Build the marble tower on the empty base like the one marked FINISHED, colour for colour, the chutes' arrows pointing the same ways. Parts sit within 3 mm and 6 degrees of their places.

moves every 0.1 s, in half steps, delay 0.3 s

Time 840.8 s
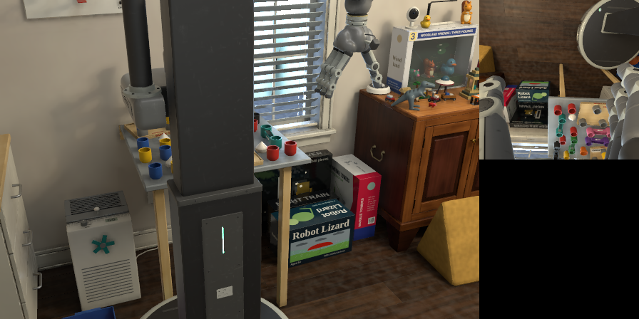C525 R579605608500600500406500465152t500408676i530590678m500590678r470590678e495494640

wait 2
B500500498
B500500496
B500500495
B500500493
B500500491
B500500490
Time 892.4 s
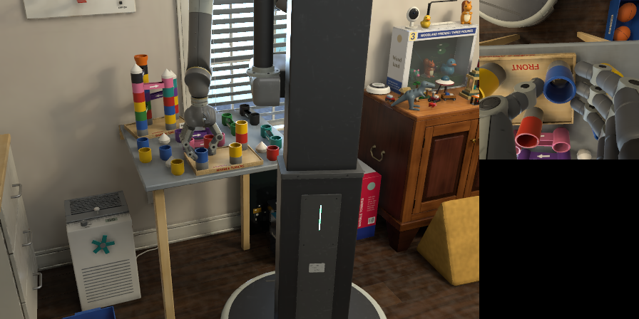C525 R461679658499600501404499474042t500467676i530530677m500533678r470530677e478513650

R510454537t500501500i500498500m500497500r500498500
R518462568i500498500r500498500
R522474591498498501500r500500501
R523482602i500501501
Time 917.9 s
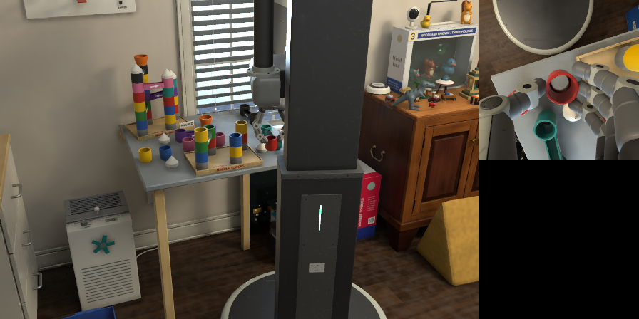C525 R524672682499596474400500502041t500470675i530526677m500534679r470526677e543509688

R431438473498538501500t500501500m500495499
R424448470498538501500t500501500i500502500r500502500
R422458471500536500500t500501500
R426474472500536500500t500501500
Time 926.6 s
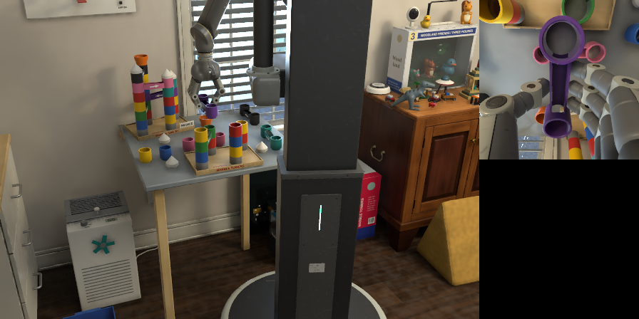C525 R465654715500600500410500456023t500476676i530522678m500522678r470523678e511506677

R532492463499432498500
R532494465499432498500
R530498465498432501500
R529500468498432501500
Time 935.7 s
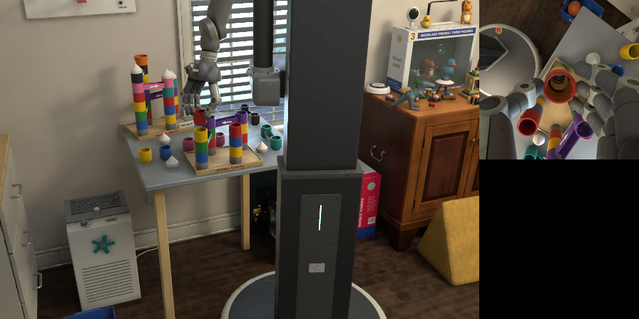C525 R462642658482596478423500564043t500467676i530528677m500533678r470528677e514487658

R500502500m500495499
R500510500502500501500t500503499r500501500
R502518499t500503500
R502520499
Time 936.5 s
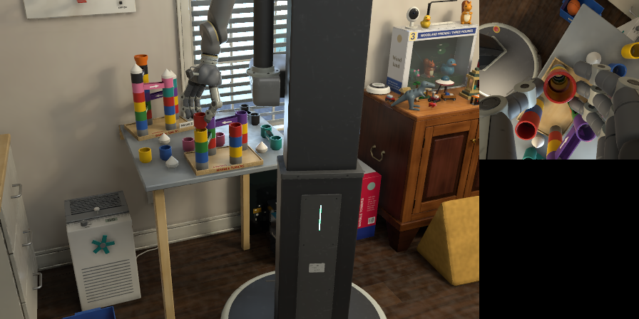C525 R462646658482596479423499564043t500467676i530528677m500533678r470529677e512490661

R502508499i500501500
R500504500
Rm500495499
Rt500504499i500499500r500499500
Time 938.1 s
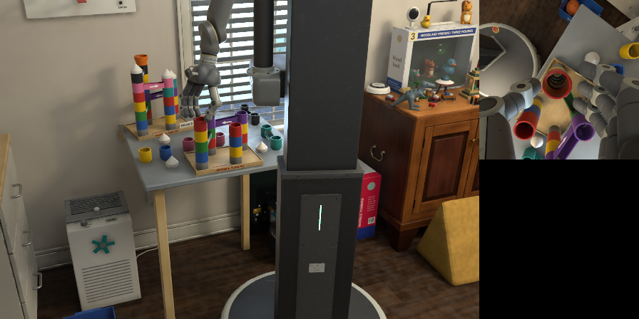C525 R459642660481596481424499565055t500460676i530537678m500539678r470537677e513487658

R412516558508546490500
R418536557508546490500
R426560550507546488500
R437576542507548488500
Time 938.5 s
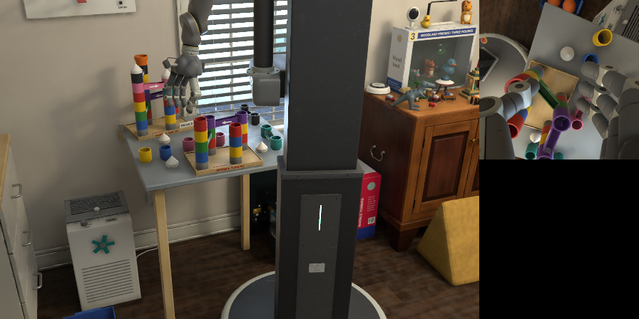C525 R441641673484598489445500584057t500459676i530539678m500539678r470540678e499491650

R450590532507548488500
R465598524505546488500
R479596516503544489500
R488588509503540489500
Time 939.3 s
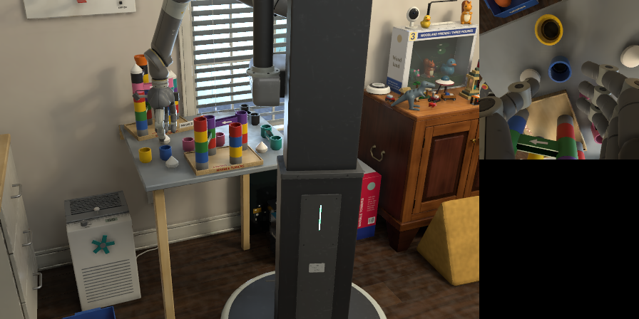C525 R424675684500600500506500600057t500459676i530539678m500539678r470540678e466527642

hold
hold
R501514502500502500500
R501530502
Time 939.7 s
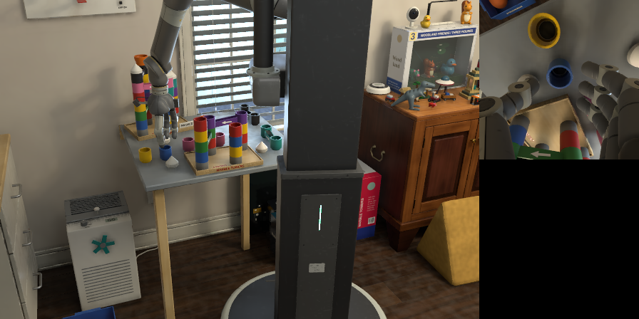C525 R424677684500600500507500600057t500459676i530539678m500539678r470540678e466529642

R502536501
R500532500i500499500
R500526500t500503500i500498500m500498500r500498500
R499522498i500496500m500497500r500496500
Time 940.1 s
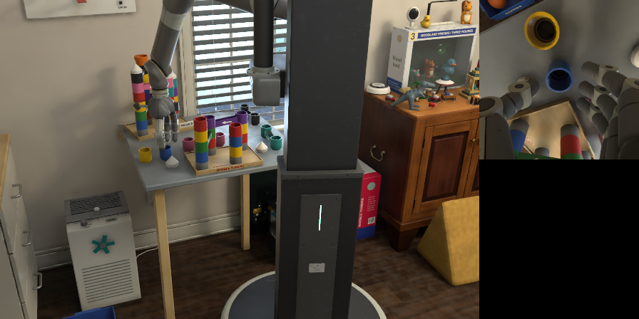C525 R424683685501600500508500600057t500459676i530539678m500539678r470540678e465534643

R500514500t500505500i500494500m500495500r500495500
R500508500t500505500i500494500m500495500r500495500
Rt500505500i500495500m500495500r500494500
Rt500505500m500495500
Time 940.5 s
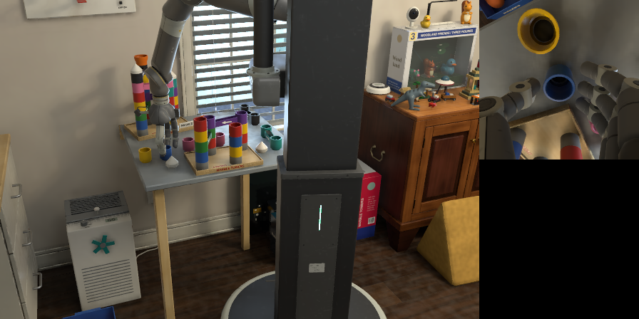C525 R424687685501600500508500600052t500461676i530536678m500537678r470537678e464538644

Rt500506499i500496499m500497499r500496499
Rt500511497i500493498m500494498r500494498
R500494500t500509498i500494499m500495499r500496499
R500472500m500493499
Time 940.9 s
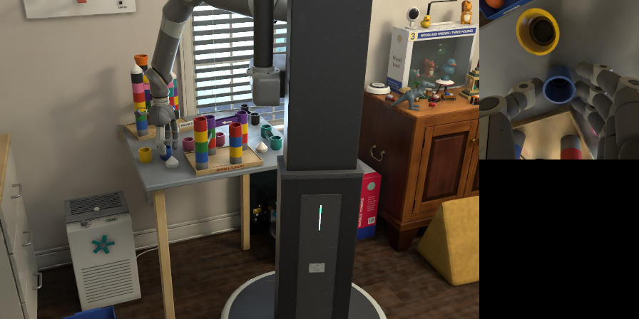C525 R424688685500600500508500600043t500466676i530531678m500532678r470531678e464538644

R502446499t500504499m500494499
R508420500t500502500
R515408502500502500500t500501500i500501500m500494499r500501500
R526406504500504500500t500500501i500502500m500495499
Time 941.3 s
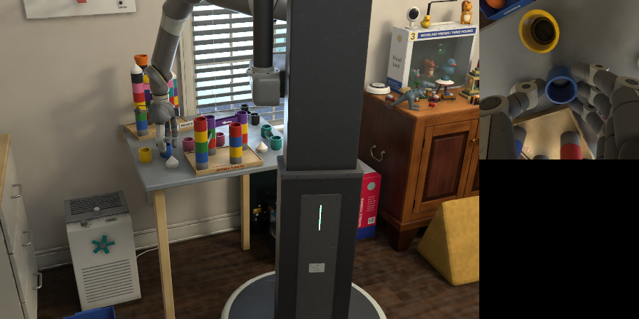C525 R424682685500600500508500600041t500470675i530525677m500534678r470528677e465533643

R538408504499508498500
R553414507499508498500t500499500r500502501e537424482
R562422508498508499500i500501501e542428487
R573430510498510499500m500497500
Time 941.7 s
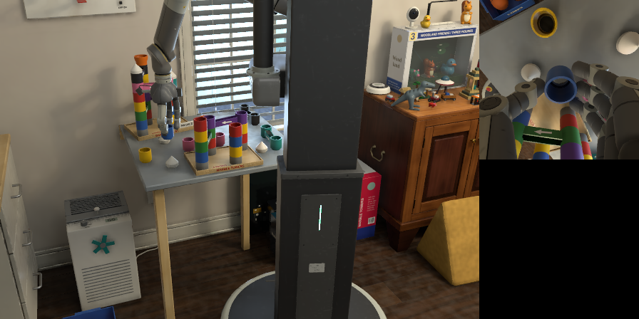C525 R429662685500600501511499599042t500468676i530526677m500533678r470528677e471515640

R579438510499510498500
R586450511499508498500
R587460510499508498500
R584476511499508498500i500501500
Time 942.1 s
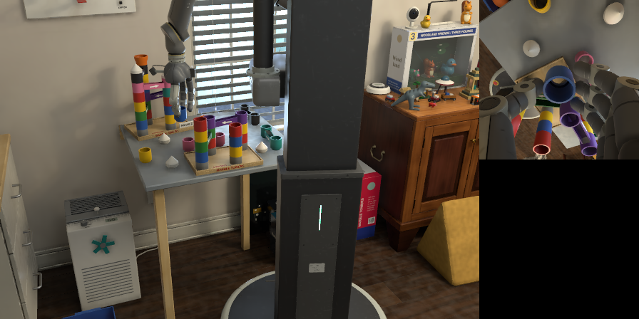C525 R445646687500600500518500598043t500466676i530528678m500532678r470530678e482499638

R572490508500508500500
R551506505500506500500
R530514504
R513512503
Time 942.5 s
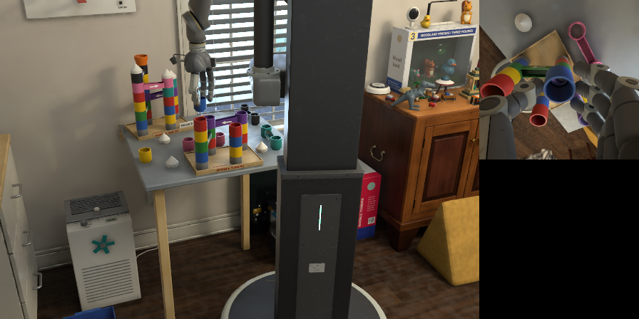C525 R463640689499600501524500597043t500466676i530528678m500532678r470530678e492490639

R502506499499500498500
hold
hold
R501508502
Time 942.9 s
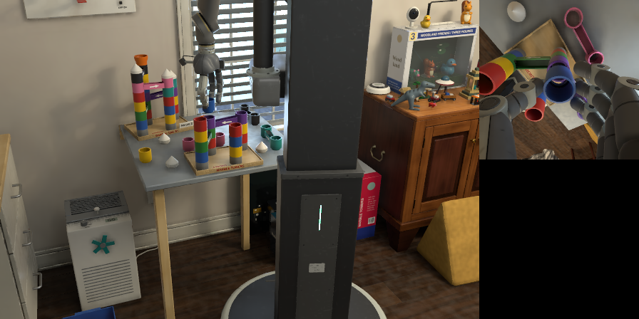C525 R466642690500600500525500597043t500466676i530529678m500532678r470530678e492491641

R501518502
R500522500
R500520500
R500518500
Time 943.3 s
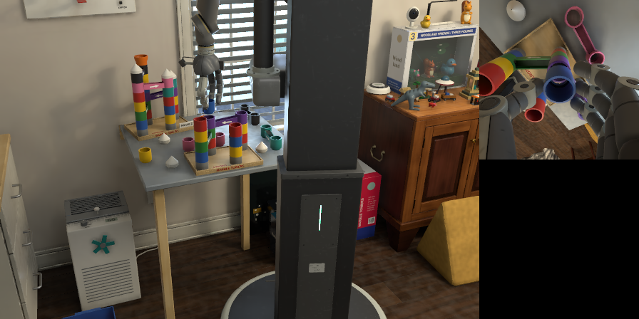C525 R467644690500600500525500597043t500466676i530529678m500532678r470530678e491492642

R500514500
R500510500
R502508499
hold
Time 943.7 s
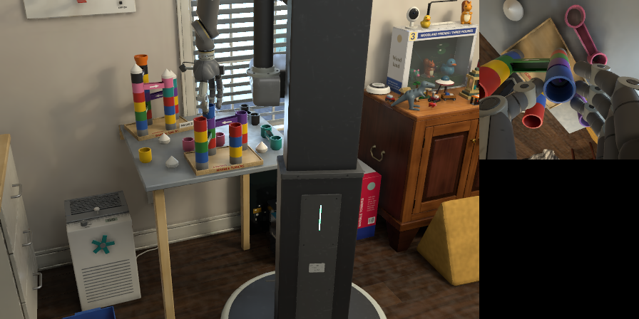C525 R466649690500600500525500597043t500466676i530529678m500532678r470530678e490495644

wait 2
R500500500t500501500m500499500
Rt500501500m500499500
R500498500t500498500i500502500m500502500r500502500
R500494500t500497500i500503500m500503500r500503500
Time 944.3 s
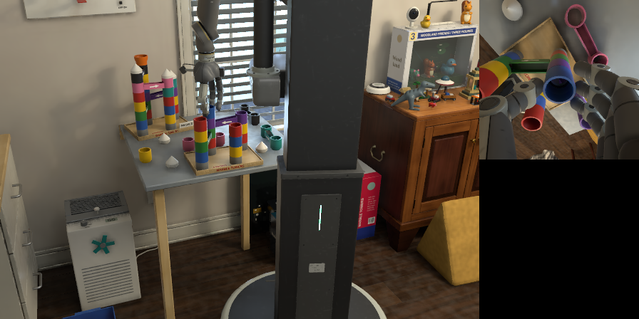C525 R466649690500600500525500597043t500466676i530529678m500533679r470530678e489495645

R502478501t500495500i500505500m500504500r500505500
R510462506500502500500t500501500i500502500m500498500r500501500
R534458518500506500500r500499500
R560466532500510500500
R579476541498522501500t500502500
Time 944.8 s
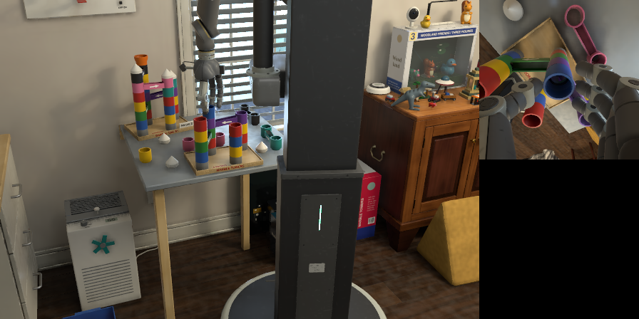C525 R467645690500600500526500597049t500463676i530532678m500535679r470533678e492492643

R589484547498532501500
R593494548499536498500
R591504548499538498500
R591514548500540500500
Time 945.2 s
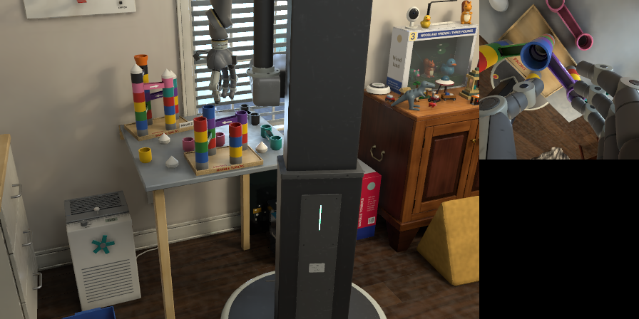C525 R483639699500600500541500591043t500466676i530532678m500532679r470532678e500488647

R589522547500538500500
R588534545500538500500
R582544545502538499500e513536557
R575558540502538499500
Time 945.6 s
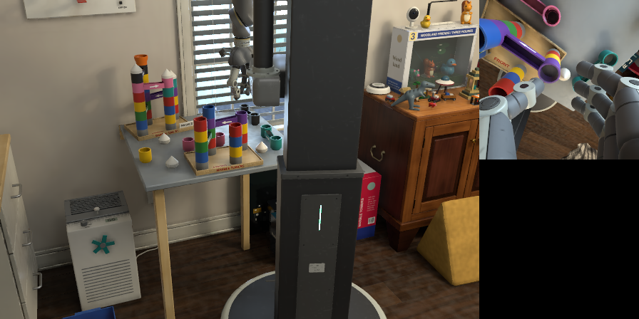C525 R503642709500600499565501576043t500466676i530532678m500532679r470532678e506490656

R567568534500538500500
R555580529500538500500
R543588522502538499500
R526586514502534499500
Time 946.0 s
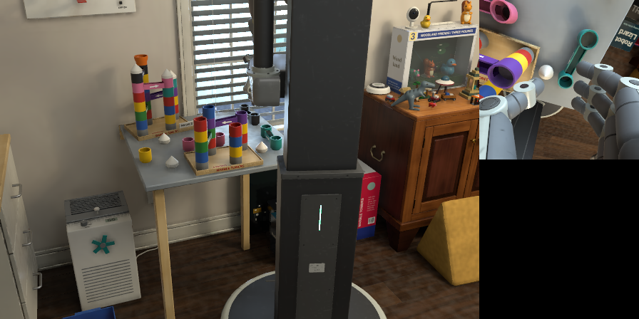C525 R520654718500600499585501553043t500466676i530532678m500532679r470532678e510500670

R514576507502530499500
R507556502502520499500
R502538501502508499500
R500518500
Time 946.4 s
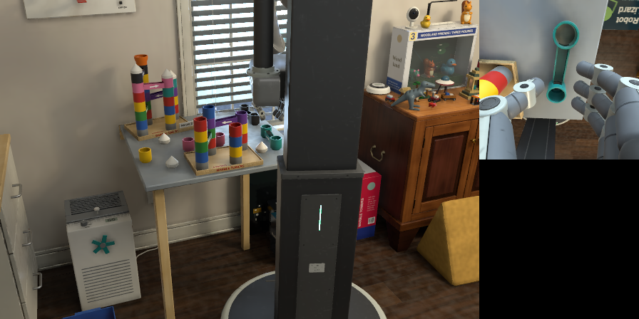C525 R527673722500600499596500529043t500466676i530532678m500532679r470532678e511514682

hold
hold
R500500500
R500504500
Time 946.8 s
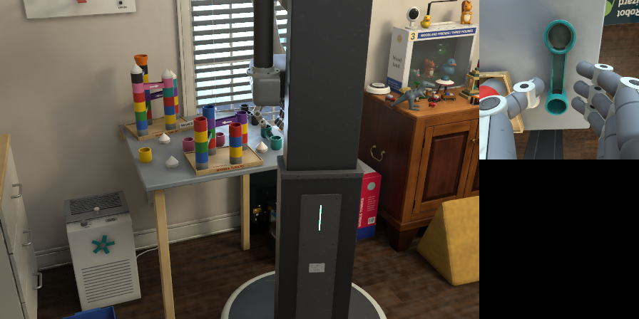C525 R527678722500600500597500526043t500466676i530532678m500532679r470532678e512518685

R500518500
R498534501
R500542500
R500542500t500504500i500495500m500495500r500496500
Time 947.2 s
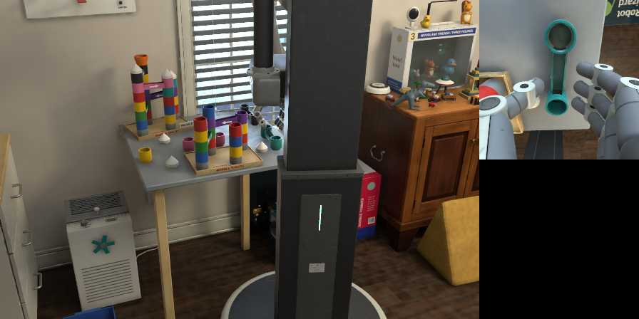C525 R527680722500600500597500526043t500466676i530532678m500532679r470532678e512520686

R500534500t500510500i500489500m500494500r500495500
R500526500t500505500i500494500m500494500r500495500
R500518500t500505500i500494500m500494500r500495500
R500510500t500504500i500497500m500495500r500495500
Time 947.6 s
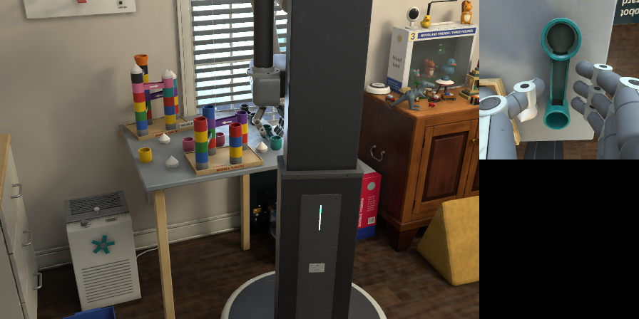C525 R527688722500600500597500526036t500469676i530528678m500529679r470529678e514527689

Rt500501500i500499500m500499500r500499500
Rt500505499i500497499m500497499r500498500
Rt500508497i500495498m500495498r500497499
Rt500510497i500494498r500496499
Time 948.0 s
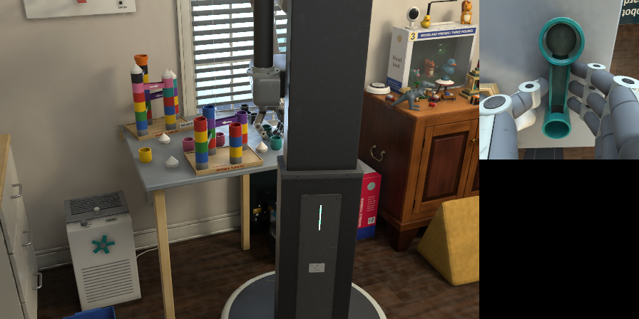C525 R527691722500600500597500526026t500474676i530523678m500523679r470524678e514529691

R500496500m500495499r500496499
R500478500t500507498
R500460500
R499446498500492500500
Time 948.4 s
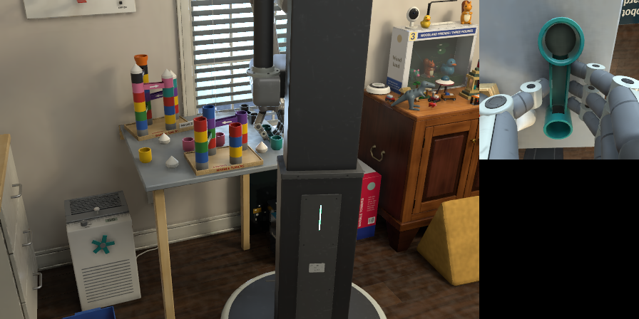C525 R527691722500600500597500526023t500476675i530522678m500522678r470523678e514529691

R497442497500482500500t500506498
R497436497500468500500i500496499
R497434495498454501500r500497499
R494432493498442501500
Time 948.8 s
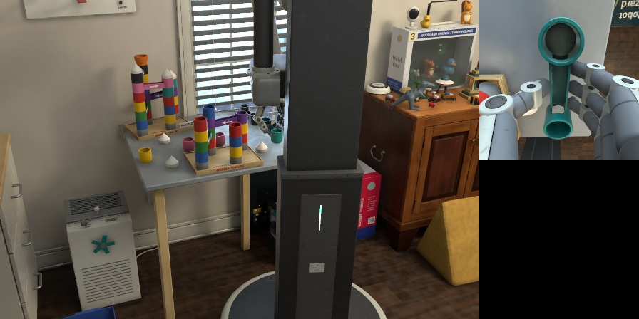C525 R527680721500600500595500532023t500476675i530522678m500522678r470523678e514520686

R493434489500436500500t500505498
R489434489500434500500m500496499
R486436485498434499500
R483438482498434499500
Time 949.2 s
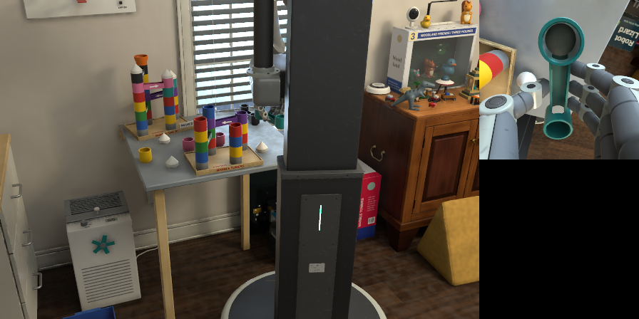C525 R525665720500600501573500568023t500476675i530522678m500522678r470523678e517506679

R480440480500434500500
R479442475500434500500t500507498
R475446469498434501500
R468452465498434501500
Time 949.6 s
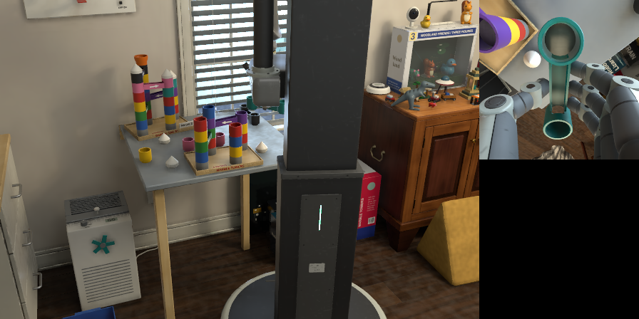C525 R522652716500600501530499595023t500476675i530521678m500522678r470523678e520494671

R465458462499436498500
R462466456499436498500
R457474455498434501500
R457484454498434501500
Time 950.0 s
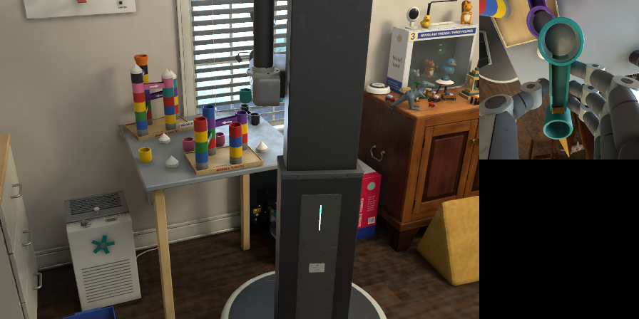C525 R515641709500600501480500598023t500476675i530521678m500522678r470523678e523485661

R458494451500434500500
R456504450500434500500
R456510450498436501500
R460518457498436501500
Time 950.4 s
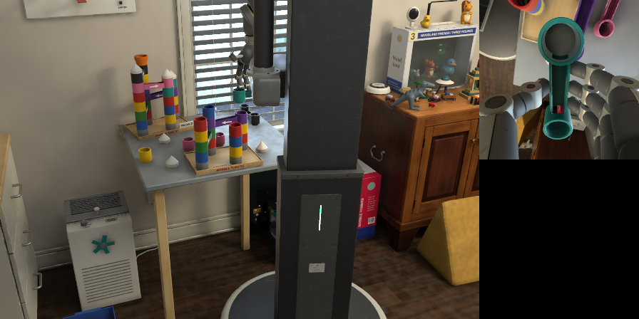C525 R506637698500600501435500576023t500476675i530521678m500522678r470523678e524481655

R466522464500438500500
R473524470500450500500
R480524478498462501500
R489520489498478501500
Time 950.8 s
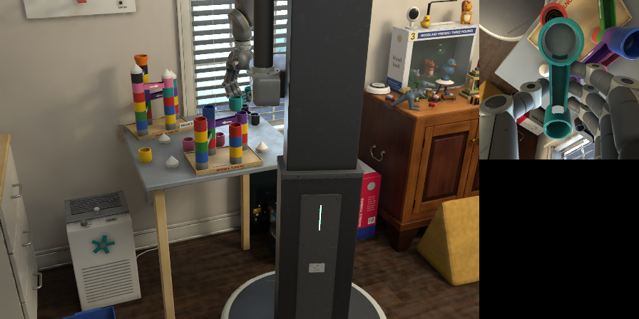C525 R497641688500600500406500535023t500476675i530521678m500522678r470523678e521482655

R497516495501492502500
R499508496501498502500
R499502498
hold
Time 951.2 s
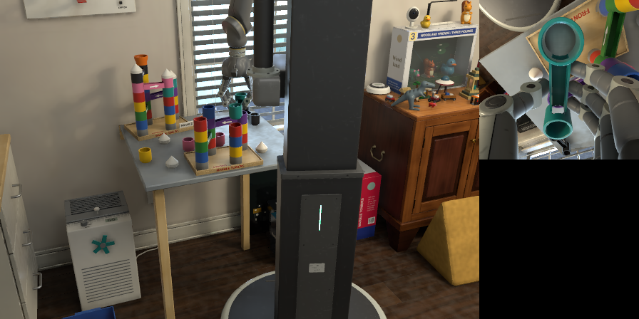C525 R494645685500600500401500517023t500476675i530521678m500522678r470523678e518484657

hold
R502510499500502500500
R502520499501504502500
R502522499
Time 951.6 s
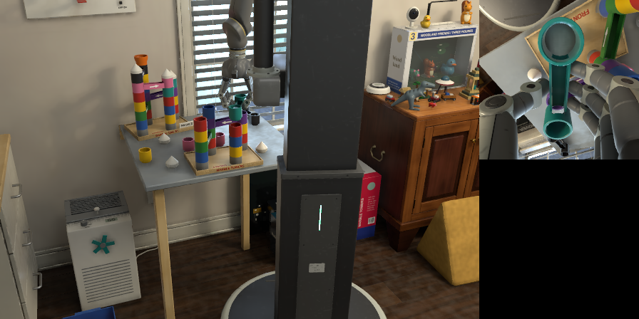C525 R494646685500600500401500517023t500476675i530521678m500522678r470523678e518485658

R500520500
R499518498
R500514500
R501510502
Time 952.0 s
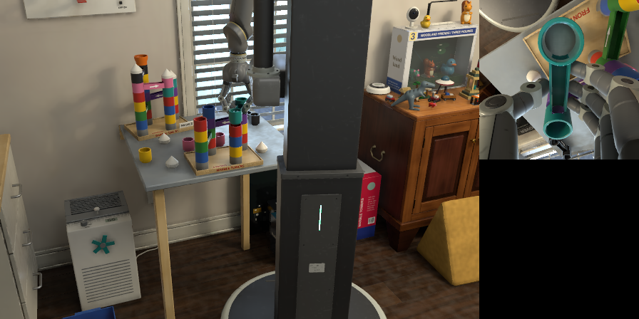C525 R494650685499600500402499518023t500476675i530521678m500522678r470523678e516488661

R502508499
hold
R500502500
hold
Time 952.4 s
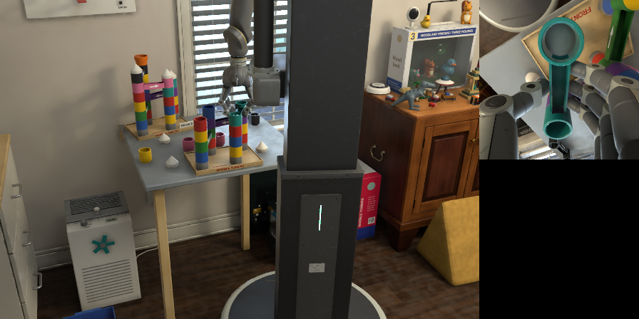C525 R494653685499600500402499519023t500476675i530521678m500522678r470523678e515490662

R500502500
Rt500505499i500497500
Rt500502500i500499500m500499500r500499500
R500500500t500499500i500501500m500501500r500501500
Rt500498500i500502500m500502500r500502500
R500496500t500497500i500504500m500504500r500504500
R498472501t500496500i500505500m500505500r500505500
R495448505500502500500t500493500i500508500m500508500r500506500e517464462
R482432519499506498500r500505500e514462457
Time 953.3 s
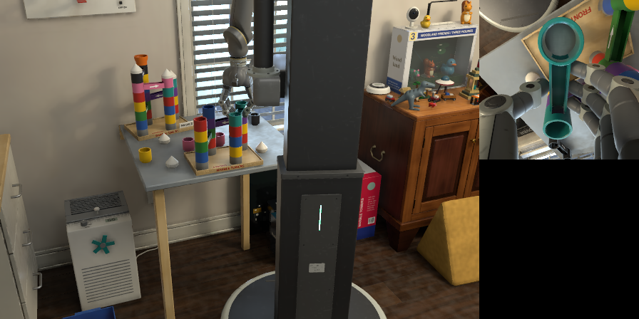C525 R494653685499600500402499519026t500474676i530523678m500523678r470524678e515489662

R462430535499512496500e505472464
R440448555498526492500
R429472566497536490500
R421498570495540489500
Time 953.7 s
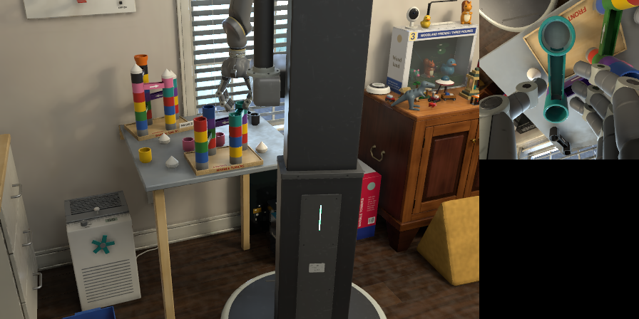C525 R491641688499600500402499522040t500468676i530530678m500531678r470530678e518482654

R423518570495540489500
R428540564496540491500
R434558555494540491500
R443578542494540491500
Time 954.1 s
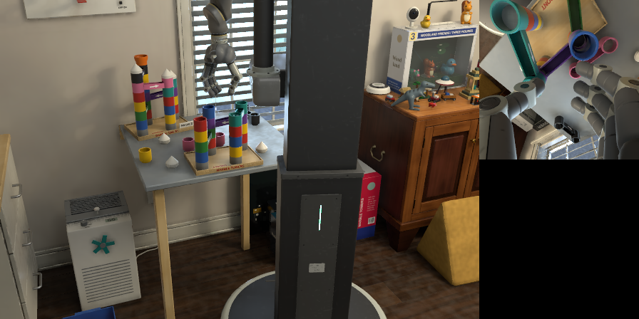C525 R476637702507600496412508547042t500467676i530531678m500532678r470531678e506491658

R454590531494540493500
R469598514495542495500
R483600505493540496500
R493594496493538496500
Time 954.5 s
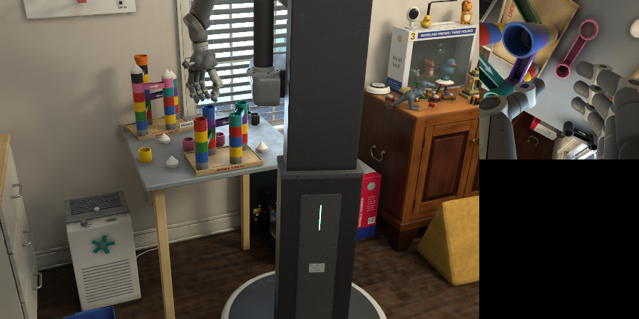C525 R462651713512598488431517571042t500467676i530531678m500532678r470531678e492513668

R499584490493534498500
R503562489496522499500
R506540490
R503518495501502502500
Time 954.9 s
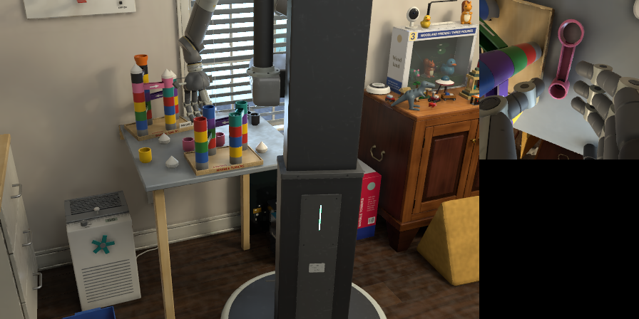C525 R458671713512597478456525586042t500467676i530531678m500532678r470531678e487533674

R501506498
hold
hold
R500516500
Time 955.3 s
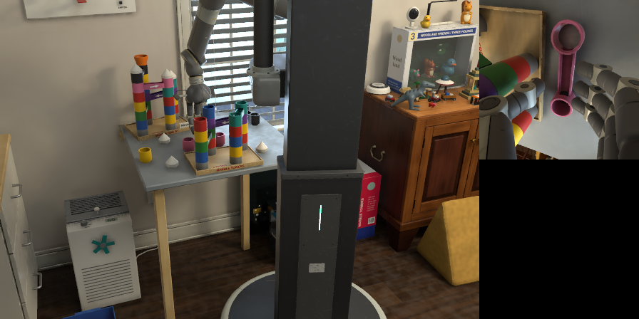C525 R459679711511596476463527589042t500467676i530531678m500532678r470531678e487536676

R500534500502500501500
R500544500
R500542500t500504500i500495500m500495500r500496500
R500534500r500490500
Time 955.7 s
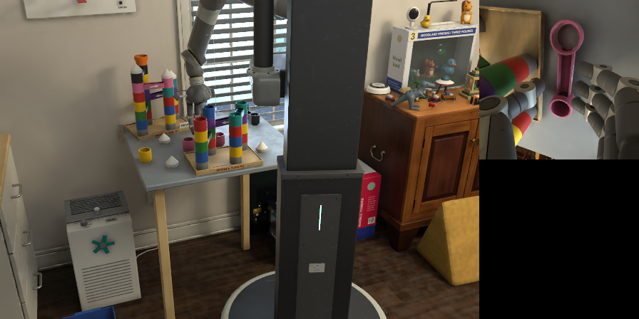C525 R459682711510597476462526589042t500467676i530531678m500532678r470531678e487539676

R500526500t500505500i500495500m500494500r500495500
R500516500t500504500i500495500m500494500r500495500
R500510500t500504500i500495500m500494500r500497500
Rt500504500
